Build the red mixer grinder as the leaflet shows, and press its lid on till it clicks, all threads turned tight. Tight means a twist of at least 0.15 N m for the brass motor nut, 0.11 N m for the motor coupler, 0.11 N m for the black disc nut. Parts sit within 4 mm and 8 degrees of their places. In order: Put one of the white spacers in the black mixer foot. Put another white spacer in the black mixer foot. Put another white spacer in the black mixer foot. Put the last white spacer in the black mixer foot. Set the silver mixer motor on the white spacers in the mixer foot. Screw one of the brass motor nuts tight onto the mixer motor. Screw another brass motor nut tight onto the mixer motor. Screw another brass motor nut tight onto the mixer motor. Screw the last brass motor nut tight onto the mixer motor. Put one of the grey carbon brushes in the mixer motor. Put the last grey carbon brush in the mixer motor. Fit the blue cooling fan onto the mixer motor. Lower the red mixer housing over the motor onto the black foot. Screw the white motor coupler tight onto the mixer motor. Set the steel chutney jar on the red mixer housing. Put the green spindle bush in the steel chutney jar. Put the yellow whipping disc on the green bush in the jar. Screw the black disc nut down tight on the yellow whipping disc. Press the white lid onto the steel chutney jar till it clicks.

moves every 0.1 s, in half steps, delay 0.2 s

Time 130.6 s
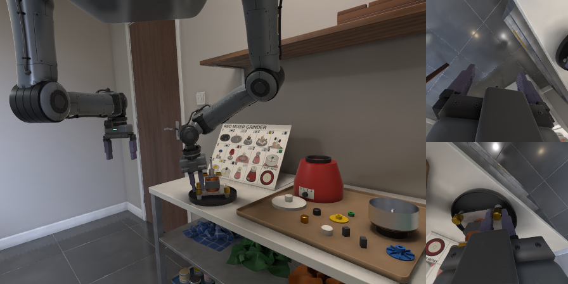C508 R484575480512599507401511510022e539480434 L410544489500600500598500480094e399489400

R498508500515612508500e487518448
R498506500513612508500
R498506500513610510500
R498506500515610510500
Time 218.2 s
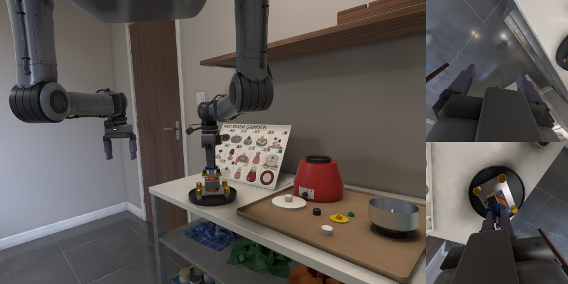C508 R497556491500600500480500402017e524489408 L409544489500600500598500480094e399490400

R500506500500500500510
R500504500
hold
hold
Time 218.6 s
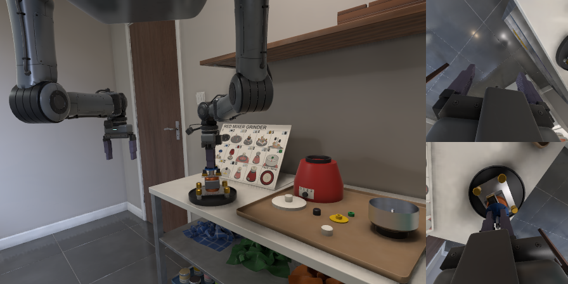C508 R497556491500600500479500402017e524489408 L409544489500600500598500480094e399490400

hold
hold
hold
hold
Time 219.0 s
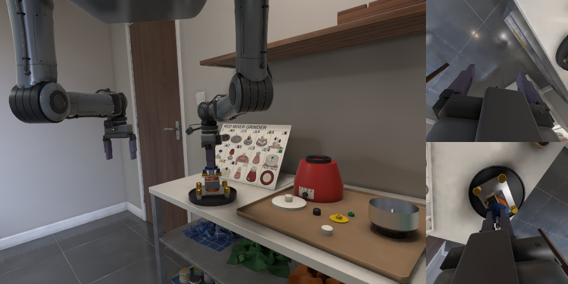C508 R497556491500600500480500402017e524489408 L409544489500600500598500480094e399490400

hold
hold
R502500502e508494503 L500494500
R502486502e508480503 L500482500e498480500
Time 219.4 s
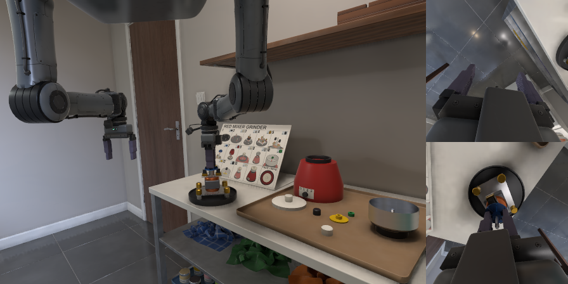C508 R496556490500600499480499402026e524489408 L409544489500600500598500480094e399490400

R500468502e506466501 L500468500e498466500
R498458500e502458498 L500458502e500458500
R500460498e504458499 L500460500e500458500
R500470500e504468501 L500470500e500468500
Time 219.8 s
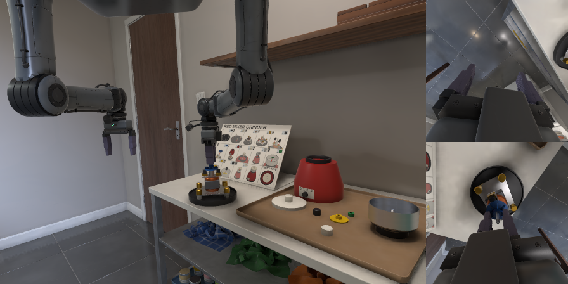C508 R496551491500600500479500402027e525485408 L409538489500600500598500480094e399486400

Re504486501 Le500486500
R500498500500500500500
hold
hold
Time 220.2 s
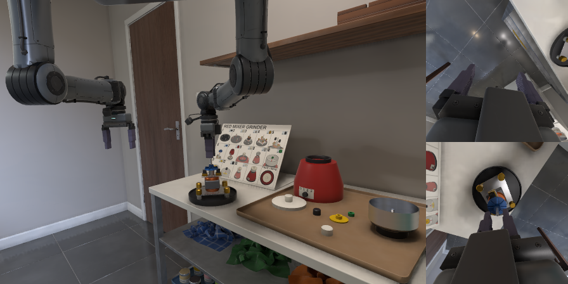C508 R497546491500600500479500402027e525479408 L409533489500600500598500480094e399479400

hold
R529488498500498500515
R561476496500496500500
R586478493500494500500
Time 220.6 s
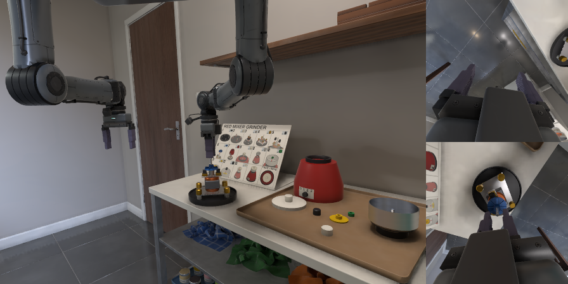C508 R499545490500600500480500402027e525479407 L409533490500600500598500480094e399479400

R596488494500492500500
R599492495500490498500
R602492493500490498500
R604494493500492500500
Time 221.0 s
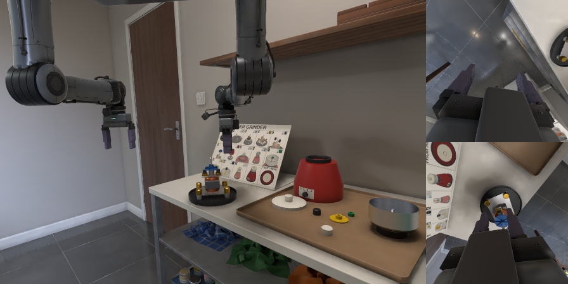C508 R516542489500600500485500401042e524479403 L409533489500600500598500480094e399479400

R602498493500492500500
R601498495500490498500e514498518
R601498495500490498500e521496523
R604500493500492500500
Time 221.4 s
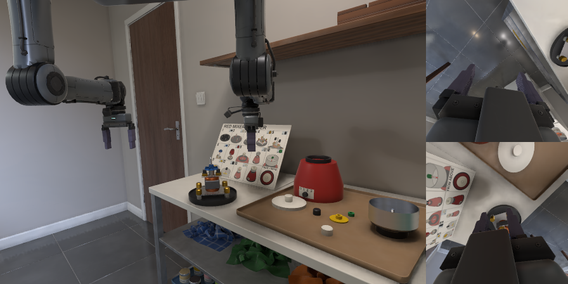C508 R539541488500600500492500400042e525479403 L409533489500600500598500480094e399479400

R604504493500492500500
R602504493500492500500
R601504495500492498500
R601506495500490498500
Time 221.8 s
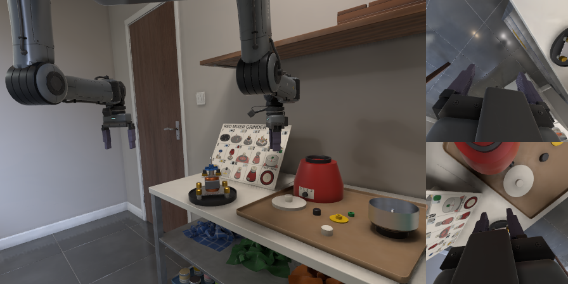C508 R562541486500600501499501400042e530478408 L409533489500600500598500480094e399479400

R602508493500490500500e570484521
R602510493500492500500
R598512494500492498500
R577516496500494500500
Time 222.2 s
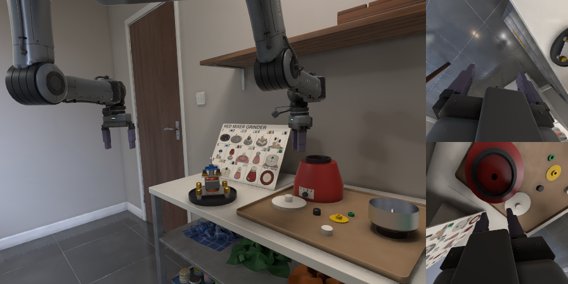C508 R584543485500600501506501400042e542476412 L409533489500600500598500480094e399479400

R553520497500496500500
R526514499
hold
R500500500
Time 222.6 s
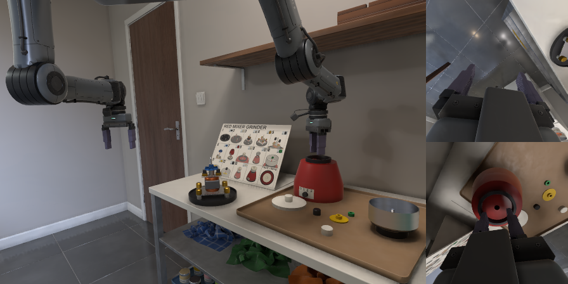C508 R599546484500600500510500401042e556471415 L409533489500600500598500480094e399479400

hold
hold
hold
R498516500500500500496
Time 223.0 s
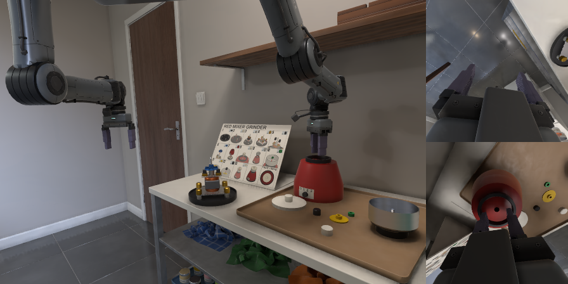C508 R600547484500600500510500401042e557471414 L409533489500600500598500480094e399479400

R498528500
R500528500
R500522502500500500522
R500514500
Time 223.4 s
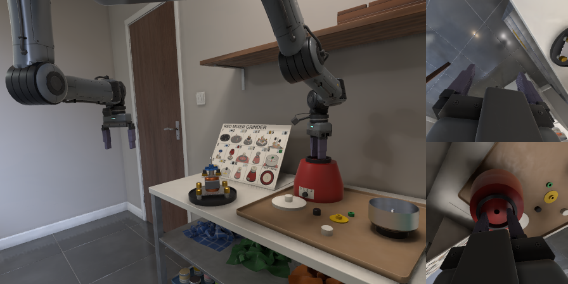C508 R599550484500600500510500401042e558471414 L409533489500600500598500480094e399479400

R500506500
hold
hold
hold
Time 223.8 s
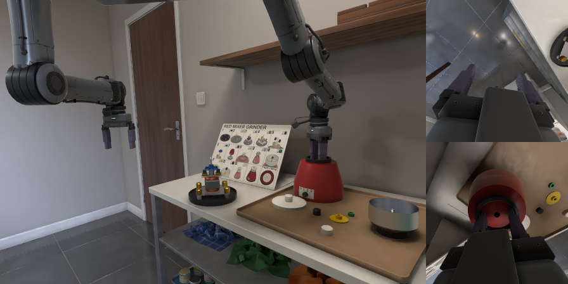C508 R599553484500600500510500401052e559470414 L409533489500600500598500480094e399479400

hold
hold
hold
hold
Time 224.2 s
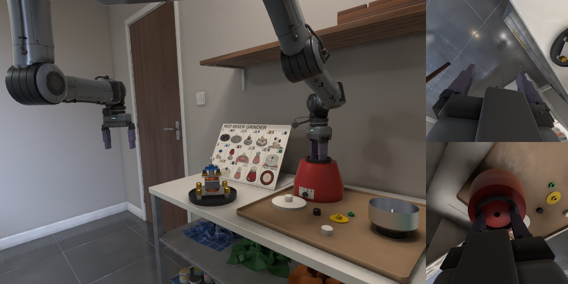C508 R599553484500600500510500401054e559470414 L409533489500600500598500480094e399479400

hold
R502500498
hold
hold
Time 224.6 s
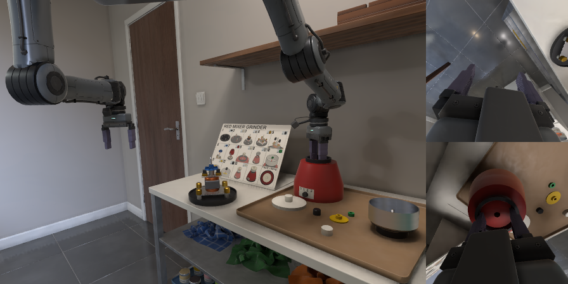C508 R599553484500600500510500401054e559470414 L409533489500600500598500480094e399479400

hold
hold
hold
hold
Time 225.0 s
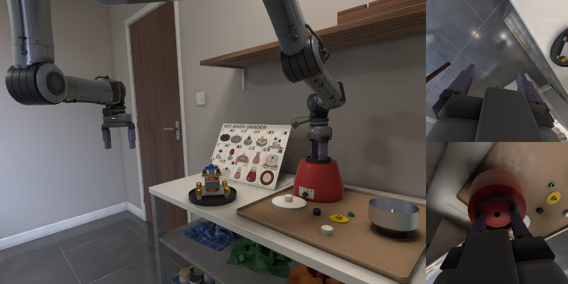C508 R599553484500600500510500401054e559470414 L409533489500600500598500480094e399479400

hold
hold
hold
hold
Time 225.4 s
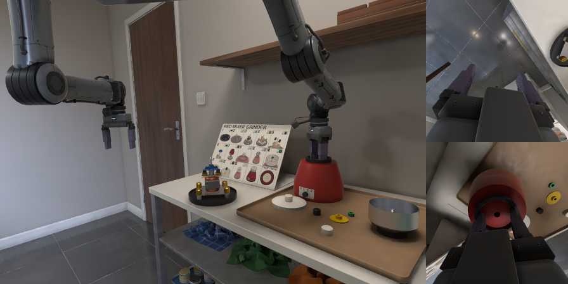C508 R599553484500600500510500401055e559470414 L409533490500600500598500480094e399479400

hold
hold
hold
Re484508500
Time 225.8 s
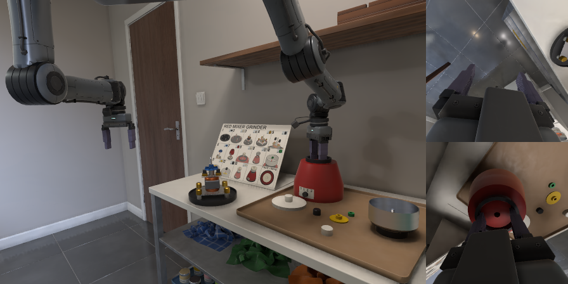C508 R599553484500600500510500401055e559470414 L409533490500600500598500480094e399479400

Re468514500
Re460516501
Re461514503
Re463512503
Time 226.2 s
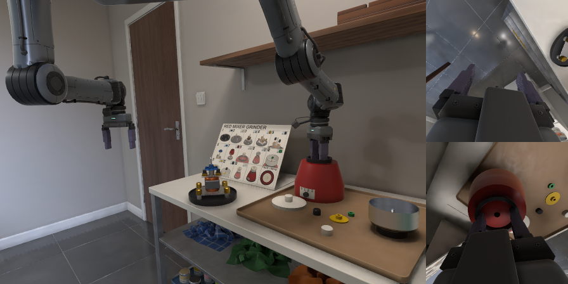C508 R600553484500600500510500401055e556472414 L409533489500600500598500480094e399479400

Re467508506
Re469506506
Re473506509
Re474504511
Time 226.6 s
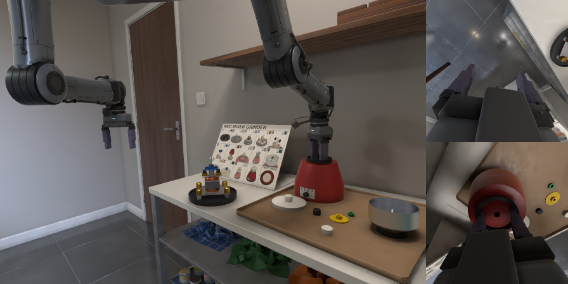C508 R600553484500600500510500401055e548474415 L409533489500600500598500480094e399479400

Re476502513
R498498502e480502514
R498480502e483502506
R498456502500498500500
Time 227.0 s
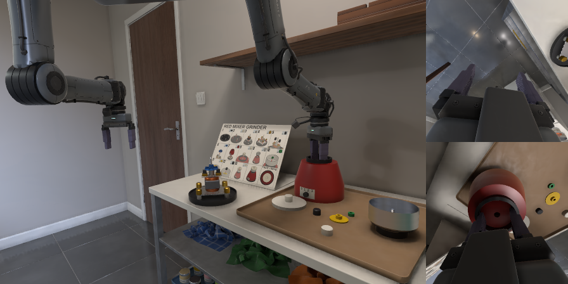C508 R600553484500600500510500401055e543475417 L409533489500600500598500480094e399479400

R481440492500494500500
R456438478500488500500
R432444467500484500500
R422450464500482500500
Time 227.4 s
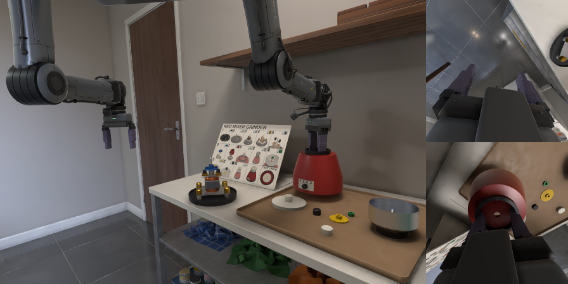C508 R597543482500600500513500401055e539476415 L409533490500600500598500480094e399479400

R416452465500478500500
R413454469500478500500
R411456474500478500500
R408456478500476500500
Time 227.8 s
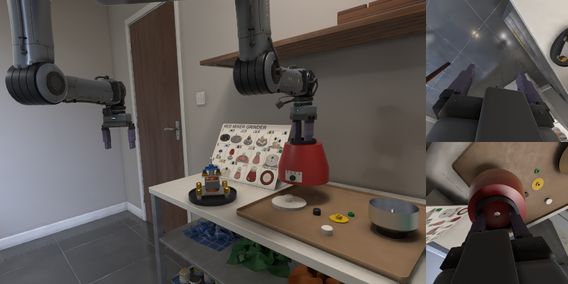C508 R579532474500600500528500404055e528479402 L409533489500600500598500480094e399479400

R407456484500476500500
R407456490500476500500
R408456496500476502500
R407458502498476502500
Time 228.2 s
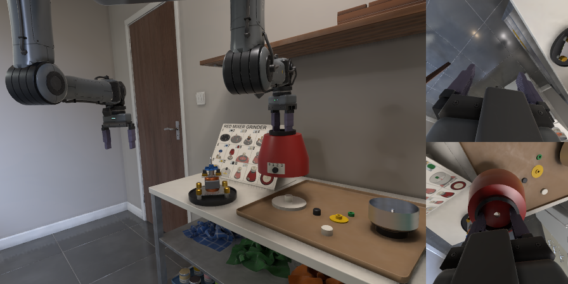C508 R559522470501600501544500410055e521479389 L409533489500600500598500480094e399479400

R406458510500476500500
R405460516500476500500
R404466524500476500500
R405472532500474500500
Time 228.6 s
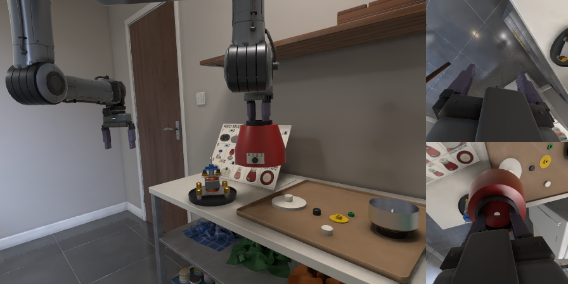C508 R538513470500600500560500420055e520478384 L409533489500600500598500480094e399479400

R407482536500474500500
R406490544500476502500
R407492551500476502500
R410494555502476500500
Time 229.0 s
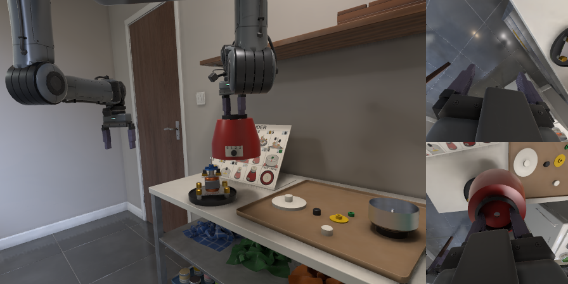C508 R515508478500600500575500434055e521479392 L409533489500600500598500480094e399479400

R423504549502480500500
R441512539500484500500
R467512524500490500500
R489508509
